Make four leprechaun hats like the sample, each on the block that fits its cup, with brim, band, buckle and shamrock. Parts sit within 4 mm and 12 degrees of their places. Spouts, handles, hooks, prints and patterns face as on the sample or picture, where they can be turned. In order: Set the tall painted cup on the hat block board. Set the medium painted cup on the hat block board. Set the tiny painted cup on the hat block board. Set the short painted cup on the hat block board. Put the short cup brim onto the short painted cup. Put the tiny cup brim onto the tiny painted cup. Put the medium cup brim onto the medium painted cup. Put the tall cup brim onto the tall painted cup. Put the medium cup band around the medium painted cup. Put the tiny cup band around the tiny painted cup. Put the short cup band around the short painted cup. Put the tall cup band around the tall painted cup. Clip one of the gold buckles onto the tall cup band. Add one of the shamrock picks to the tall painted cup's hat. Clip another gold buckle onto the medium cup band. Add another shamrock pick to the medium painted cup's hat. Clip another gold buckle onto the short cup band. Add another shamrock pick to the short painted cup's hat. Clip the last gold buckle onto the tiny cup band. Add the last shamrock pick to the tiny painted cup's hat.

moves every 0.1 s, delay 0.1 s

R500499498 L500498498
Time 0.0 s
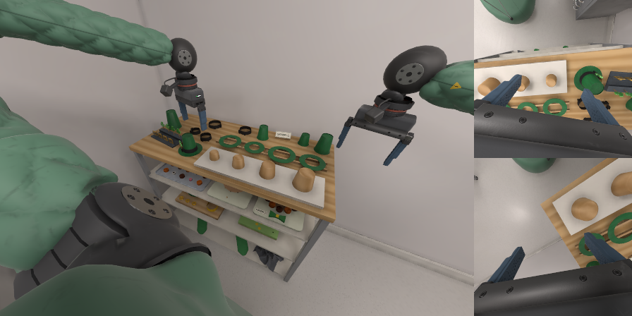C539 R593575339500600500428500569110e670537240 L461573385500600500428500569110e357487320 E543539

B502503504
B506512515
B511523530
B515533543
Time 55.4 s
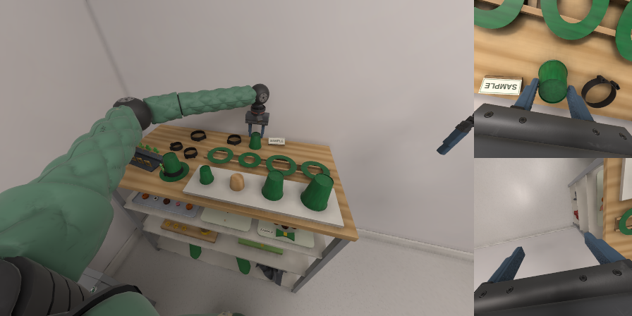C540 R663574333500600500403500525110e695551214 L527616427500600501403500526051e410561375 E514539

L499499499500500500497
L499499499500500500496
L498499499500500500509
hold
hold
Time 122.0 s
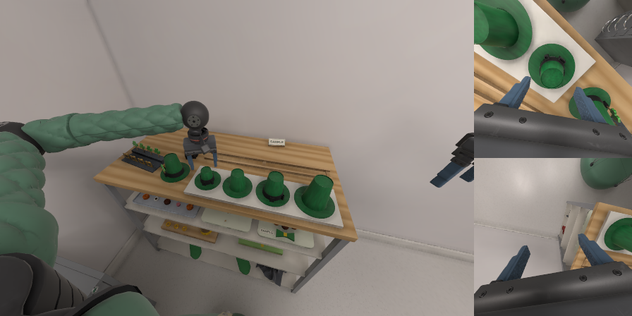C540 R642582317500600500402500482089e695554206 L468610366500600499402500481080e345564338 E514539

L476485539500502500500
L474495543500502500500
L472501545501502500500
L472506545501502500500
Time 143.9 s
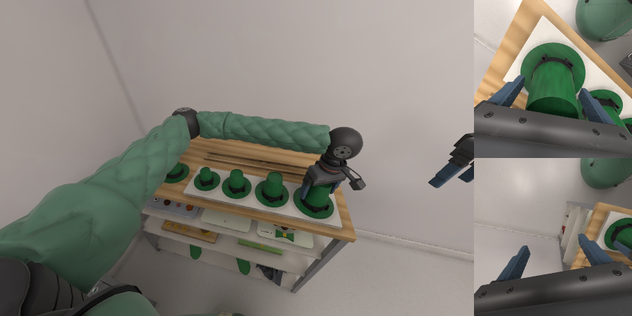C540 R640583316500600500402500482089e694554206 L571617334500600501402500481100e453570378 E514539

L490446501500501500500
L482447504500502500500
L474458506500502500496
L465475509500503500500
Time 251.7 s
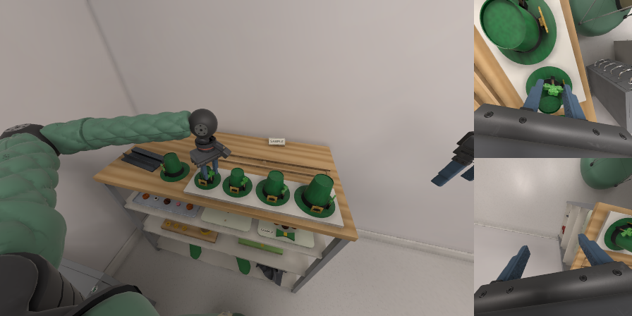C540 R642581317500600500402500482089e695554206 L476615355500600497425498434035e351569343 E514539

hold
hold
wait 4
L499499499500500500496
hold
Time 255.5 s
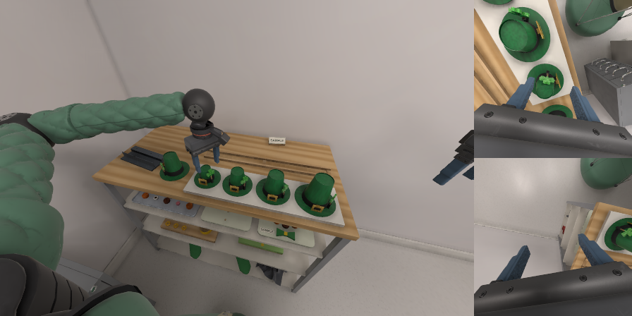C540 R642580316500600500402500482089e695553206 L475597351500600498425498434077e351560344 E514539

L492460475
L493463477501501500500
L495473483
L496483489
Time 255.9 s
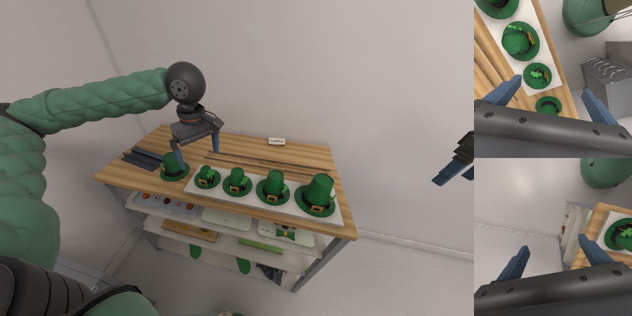C540 R642581317500600500402500482089e695553206 L473581341500600500425500434110e350553343 E514539

L498491494
hold
L499499499
hold
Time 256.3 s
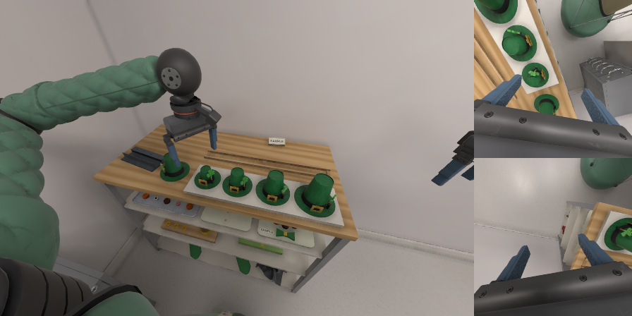C540 R642581317500600500402500482089e695553206 L472577338500600500425500434110e350550343 E514539

hold
hold
hold
hold
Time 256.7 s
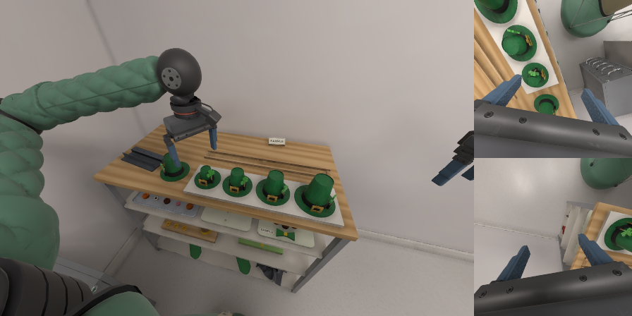C540 R642581317500600500402500482089e695553206 L472577338500600500425499434110e350550343 E514539

hold
hold
hold
hold
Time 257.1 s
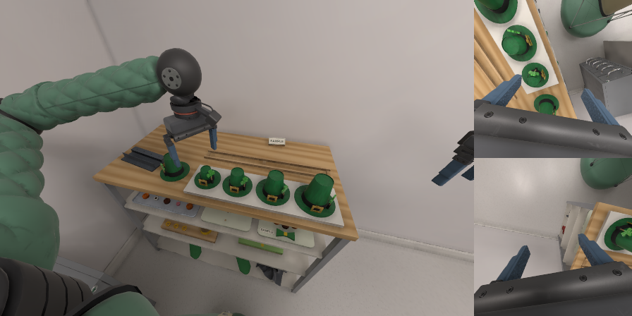C540 R642581317500600500402500482089e695553206 L472577338500600500425499434110e350550343 E514539

done
